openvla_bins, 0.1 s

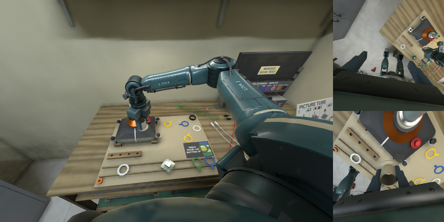R -118 67 546, 0 78 63, 42 -57 70, 35. L -416 -111 166, 0 78 63, 82 -36 44, 110. Base. Head -34 39. Camera 581, 0 -78 -62

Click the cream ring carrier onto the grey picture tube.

123 111 125 128 128 128 1 128 128 128 128 128 128 255 128 128 128 128 128
